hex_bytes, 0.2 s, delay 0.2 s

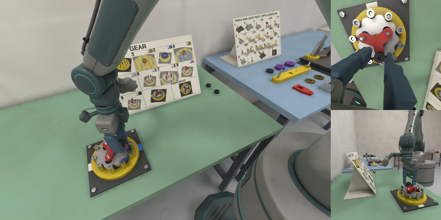R -167 420 304, 0 100 0, 4 0 100, 36. Camera 499, -2 69 72, 100 4 0

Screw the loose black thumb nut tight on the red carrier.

85A7ED8058047FB2A69A7
